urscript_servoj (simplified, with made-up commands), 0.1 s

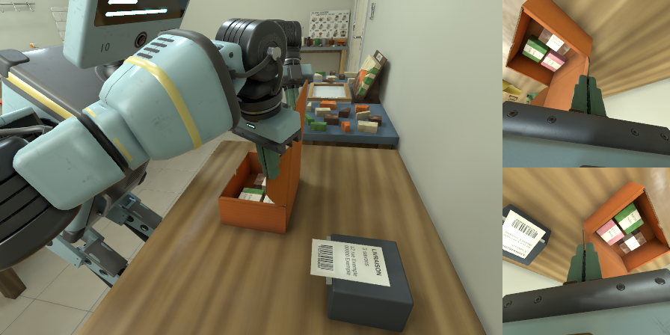R joints 142 36 -82 91 108 -95 -2, 549 -153 186, 7 20 -98, -87 50 4, 2. L joints 144 48 -87 102 110 -75 -3, 545 159 183, 21 -43 -88, 87 50 -4, 2. Torso joints 285. Base. Camera 642 -556 438, -26 82 -51, 96 28 -5
right: servoj([2.4829, 0.6338, -1.4397, 1.5860, 1.8800, -1.6661, -0.0296])
right: rq_move(251)
left: servoj([2.5139, 0.8423, -1.5215, 1.7858, 1.9276, -1.3134, -0.0552])
left: rq_move(251)
set_torso([0.285])
set_base([0.000, 0.000, 0.0000])

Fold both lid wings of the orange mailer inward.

right: servoj([2.5475, 0.6377, -1.5038, 1.7084, 1.8471, -1.6088, 0.3676])
right: rq_move(255)
left: servoj([2.6008, 0.8486, -1.5872, 1.9731, 1.7553, -1.2543, 0.4293])
left: rq_move(252)
